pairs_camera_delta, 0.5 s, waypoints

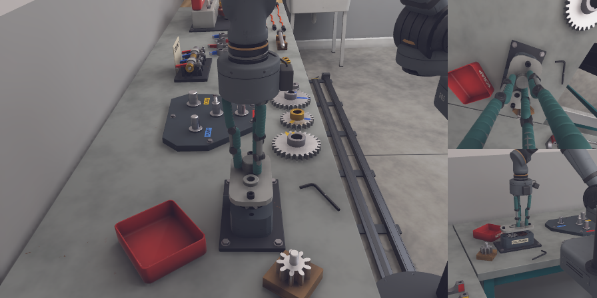R 50 21 725, 6 84 53, 54 -48 69, 31. Camera 520, -5 -84 -54

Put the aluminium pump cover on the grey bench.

position x=-1 y=-38 z=+23 rotation rx=+1.4 ry=+24.7 rz=+15.8 grip=-31
